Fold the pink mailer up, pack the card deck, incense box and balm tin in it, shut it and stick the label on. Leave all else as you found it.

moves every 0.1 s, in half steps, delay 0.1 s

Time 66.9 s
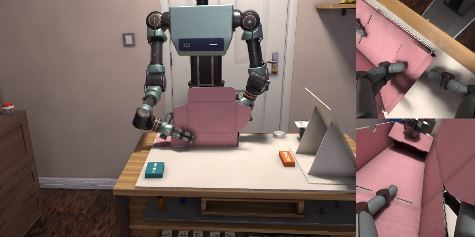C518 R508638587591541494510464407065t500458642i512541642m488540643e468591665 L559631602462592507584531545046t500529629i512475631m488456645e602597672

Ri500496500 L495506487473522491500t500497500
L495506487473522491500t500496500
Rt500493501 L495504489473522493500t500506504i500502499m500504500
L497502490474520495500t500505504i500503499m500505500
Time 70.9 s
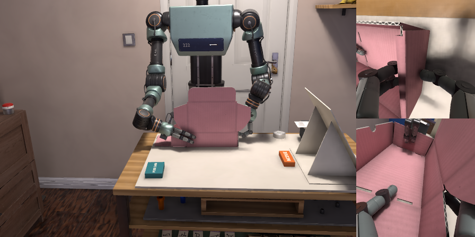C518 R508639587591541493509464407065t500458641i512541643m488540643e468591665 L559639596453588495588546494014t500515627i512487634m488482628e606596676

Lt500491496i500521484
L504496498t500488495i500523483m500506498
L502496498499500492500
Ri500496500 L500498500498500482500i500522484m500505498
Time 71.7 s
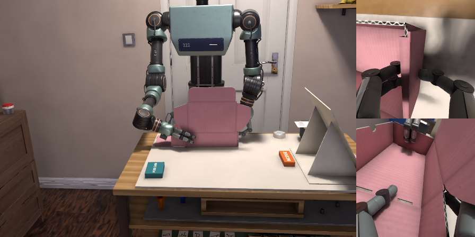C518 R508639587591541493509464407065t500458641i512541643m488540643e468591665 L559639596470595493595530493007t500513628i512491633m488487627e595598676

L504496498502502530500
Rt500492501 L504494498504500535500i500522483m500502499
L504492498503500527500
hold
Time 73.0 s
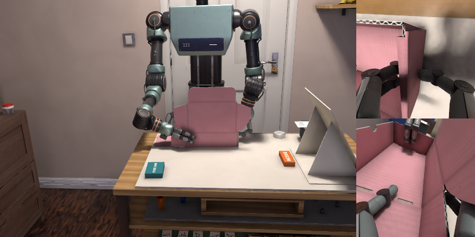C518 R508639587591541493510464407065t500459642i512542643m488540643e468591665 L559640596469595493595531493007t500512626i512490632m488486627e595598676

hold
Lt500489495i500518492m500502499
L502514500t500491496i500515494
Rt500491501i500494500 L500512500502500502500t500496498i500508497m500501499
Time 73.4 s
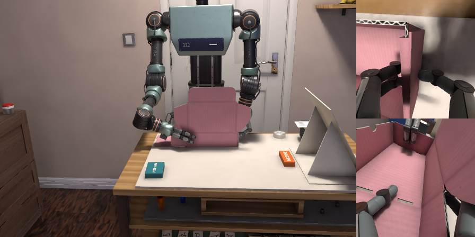C518 R508639587591541493509463407065t500459641i512541642m488540643e468591665 L559640596474596492596526492006t500512626i512490631m488487627e591598676

L494508501502500504500t500501500i500501499m500499500
L492504501501500506500t500503501i500500499m500498500
Rt500491501 L490500501501502508500t500504501i500498499m500497500
L500484500499500508500t500504501i500496499m500496500
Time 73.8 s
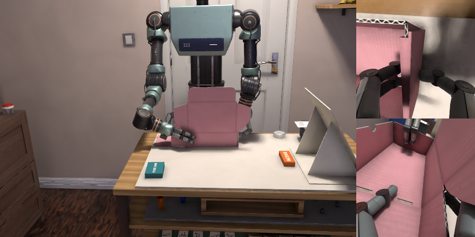C518 R508639587591541493510464407065t500458641i512541643m488540643e468591665 L559640596472596493596527493009t500513626i512489632m488486627e591598676

L512466499499500510500t500508503i500489499m500494501
L515452496501500510500t500506502m500496502
L511446491503502510500t500504502m500497502
L512456487505502509500m500499503
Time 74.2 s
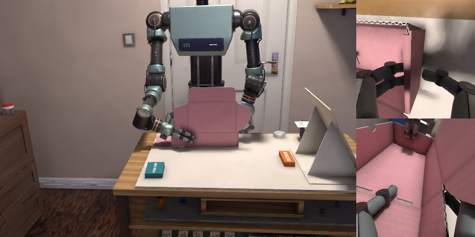C518 R508639587591541493509464407065t500458641i512541643m488540643e468591665 L560636596467594493594532493020t500519628i512483631m488481628e599597675

L518474488t500501501i500499500
L517496494502500504500m500500501
L508512499i500501500
Ri500495499 L502522500
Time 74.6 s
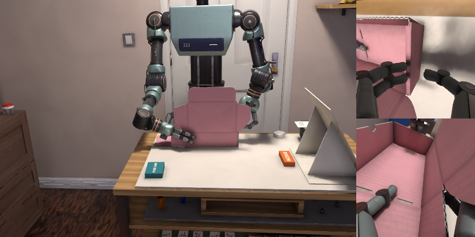C518 R508639587591541493509464407065t500458641i512541643m488540643e468591665 L564629594462592495592537493026t500522629i512478631m488479631e607595670

L500526500
L502532502
L504538500502500496500i500501503
L504540500i500501505
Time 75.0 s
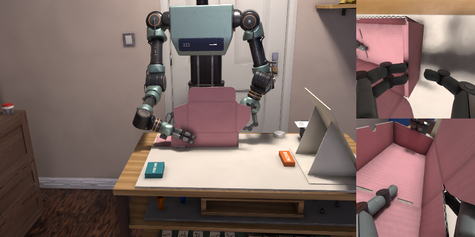C518 R508639587591541493509463407065t500459641i512541643m488540643e468591665 L563630594460592495592539492026t500522629i512478627m488479629e608595670

Rt500491502 Li500502506m500500504
Li500502507m500500505
Li500502508m500500506
Rt500490501 Li500502509m500499507
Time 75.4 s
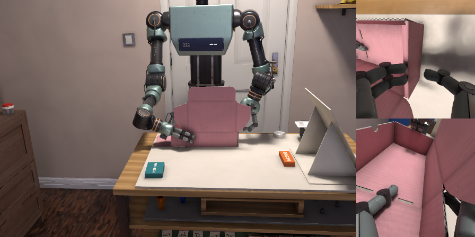C518 R508639587591541493510463408064t500460642i512541643m488540643e468591665 L563631594460591495591540492027t500522629i512478626m488479627e608595670

hold
Rt500489501 Li500502510m500499507
Ri500495500 Li500502510m500499507
Rt500489500
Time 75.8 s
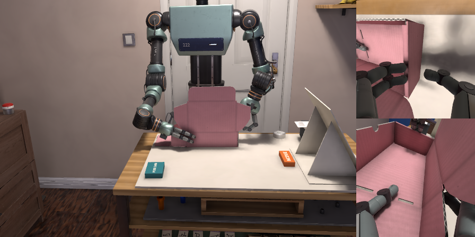C518 R508639587591541493510463408064t500460642i512541642m488540643e468591665 L563630594460591495591540492027t500522629i512478628m488479629e608595670

Rt500490500m500500499 Li500502509
R494506501t500502495i500499500m500491488 Li500502509
R488486501t500510488m500488488 Li500502509m500498506
R466468500t500511489i500499500m500489490
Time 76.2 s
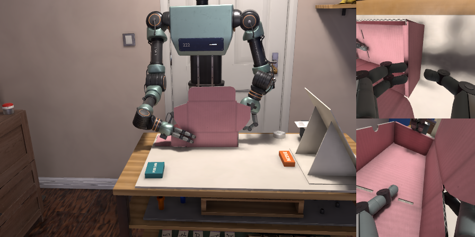C518 R508639587591542493510463408063t500459641i512541643m488538640e468591665 L563630594459591496591540492027t500522629i512478629m488479630e609595669

R438454499t500509492m500503501
R414464508i500499500m500504503 L504530498501498494500i500502509
R407478521 L503510494498496498500
R410488532496498502500t500502500 L497482492496490503500m500498504
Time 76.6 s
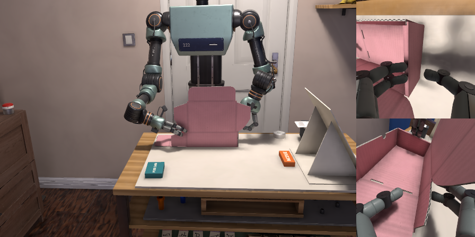C518 R496631588590542492510461408050t500471630i512542643m488533634e461592668 L563630594459591496591541492027t500522629i512478631m488479632e609595669

R413488538489494505500t500502500 L491452489497484508500m500499501
R438486531479488510500t500504500 L481446504513470512500i500501499m500501496
R469482521466482516500 L475466527535450514500i500499495m500502495
R499480510459478519500 L471492543549436514500i500499494
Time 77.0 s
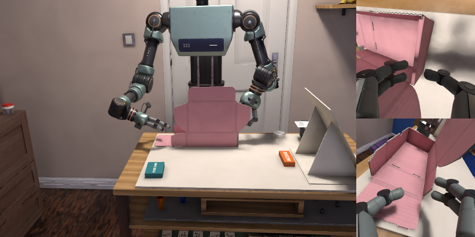C518 R479629595589545493516455412048t500473629i512541643m488535635e449592675 L561622592455589493589546504026t500522629i512480638m488478635e613594668

R510480503457476521500 L470502545555434515500i500499495
R512480499457476521500t500501500 L471504543557432515500i500499497
R512482499457476521500 L473504541556432517500
R510482499457476521500t500504500 L471502543556432517500
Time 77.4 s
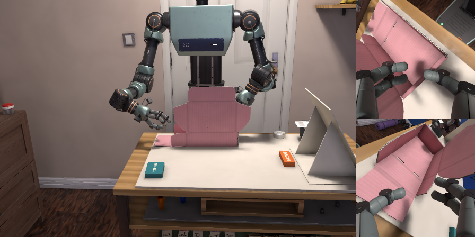C518 R479625595583556491537435433046t500475629i512541643m488535635e450593678 L555621601447585503569542559026t500522629i512479632m488479631e610595672

R510480501457478521500t500507500i500498500m500499500 L470502545556432517500
R510480501457478521500t500509498i500495499m500497499 L471510543555434515500
R510482503457478521500t500503500i500492489m500492496 L473522541551440514500
R510480501457478521500i500489488m500489496 L480538530535458510500
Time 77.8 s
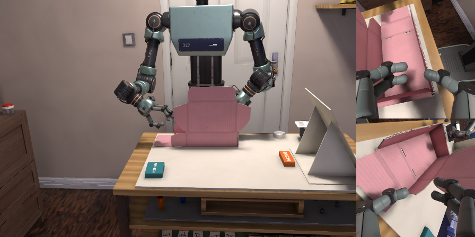C518 R481621595575565486556426462039t500481629i512540643m488534635e453594681 L549622609435576506527515595026t500522629i512479631m488479631e611594680

R512482501459478519500t500498501i500491490 L490550515518480504500
R508486499468482514500i500491496m500493499 L498544504
R504494500i500491498m500494499 L500522500500500500500
Ri500494499m500494499
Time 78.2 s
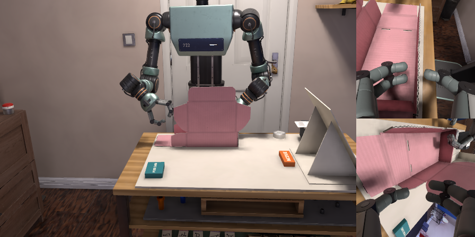C518 R483618595569569478569428491028t500481629i512529632m488524631e457595684 L546630613431572506507499600026t500522629i512479631m488479631e608595686

R500498502500500500500i500494499
Rt500497500i500498500m500499500
Rt500499499i500498499m500498499
Rt500501500i500497500m500499500 L502500502
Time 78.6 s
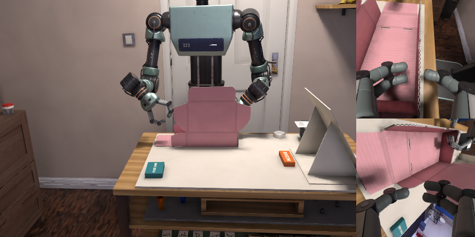C518 R483618595568570477570429495022t500481629i512521630m488519630e457596684 L546631613431572505508500600026t500522629i512479631m488479631e608595686

Rt500501499i500499499m500498499 L502498502
Rt500503499i500497499m500497499
Rt500501500i500500501m500499500
Rt500502500i500499500m500499500
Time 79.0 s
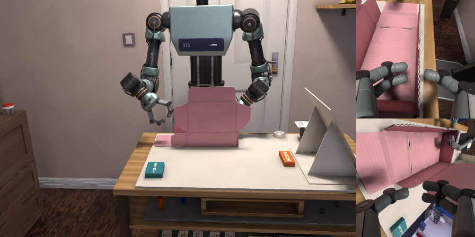C518 R483618595568570477570429495020t500481629i512519630m488517630e457596684 L546631613431572505508500600026t500522629i512479631m488479631e608595686

Rt500499501i500500501m500502501
hold
R498500500 L498500500 B499501501
R492500497500502500500 L493500495 B497501502
R486498496 L489498491500502500500 B494502504
R483498494500502500500 L483498488 B492503506
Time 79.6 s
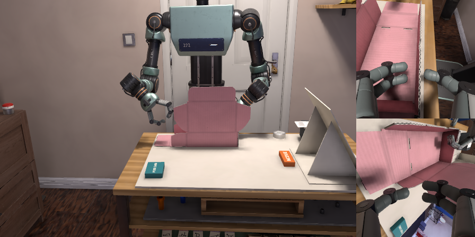C518 R483618594568570477570429494020t500481629i512519630m488518630e457595684 L546632613431572505507500600026t500522629i512479631m488479631e607595686

R479498491500502500500 L480498485498504500500 B491504507
R475498489500504500500 L476498481 B489504508
R471498487500504500500 L475498477500504500500 B488505509
R469498486500504500500 L473498477500504500500 B487506510
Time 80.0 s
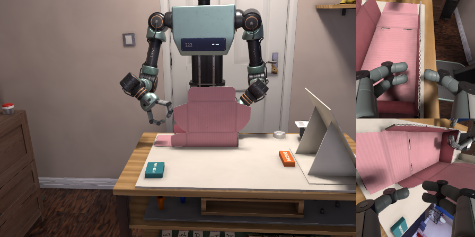C518 R483618595568570477570429494020t500481629i512519630m488518630e455594685 L546631613431572505508500600026t500522629i512479631m488479631e603597687

R468498484500504500500 L469498474500504500500 B486506510
R466500482500506500500 L467500472500504500500 B485506511
R464498484 L467498472500506500500 B484506512
R463498486498504500500 L469498474 B485506512
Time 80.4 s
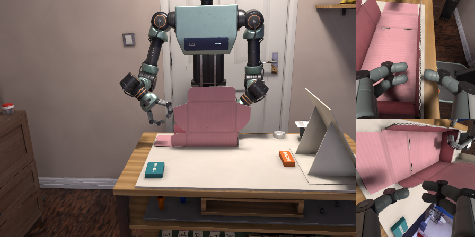C518 R483618594568570478570429494020t500481629i512519630m488518630e454592685 L545632613431572505508500600026t500522629i512479631m488479631e598598688

R464498484500506502500 L469498472500504500500 B485506511
R468498484 L471498474500504500500 B486505510
R470498484500504500500 L473498475500504500500 B487505510
R473498487498504500500 L476500479498504500500 B488504509
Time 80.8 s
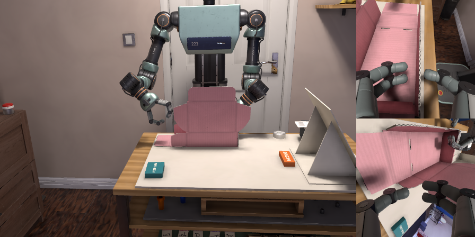C518 R483618595568570478571429494020t500481629i512519630m488518630e453590686 L546631613431572506508500600026t500522629i512479631m488479631e595598688

R477498489 L478498483 B490504507
R483500492500502500500 L482498486500502500500 B492504506
R487498494500502500500 L485498490 B494503505
R491498495500502500500 L493498491500502500500 B495502504
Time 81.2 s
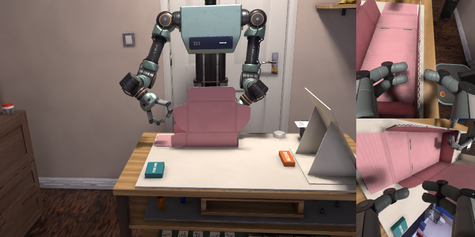C518 R483618595568569477570429495020t500481629i512519630m488518630e453588686 L545631613431572506508500600026t500522629i512479631m488479631e593597689

L496500498
R498498502
hold
L502498500
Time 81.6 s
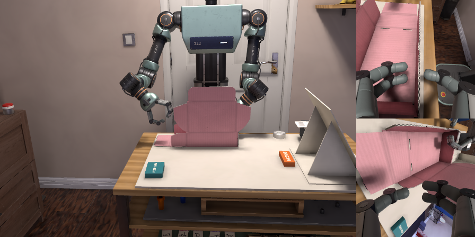C518 R483618595568569477570429495020t500481629i512519630m488518630e453588686 L545631613431572506508500600026t500522629i512479631m488479631e592596689

hold
hold
hold
L506504503t500495500i500505500m500505500
R500500500 L510510501500502500500
